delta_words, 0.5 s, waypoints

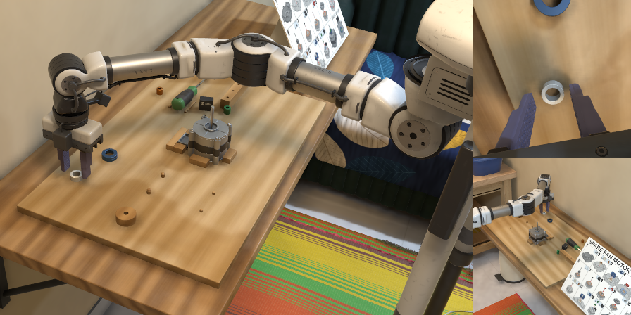R -257 853 1048, 0 100 0, 92 0 -38, 40. Base. Camera 898, 6 60 80, 100 -9 0

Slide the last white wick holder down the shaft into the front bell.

R down 8 close 40 B499500500
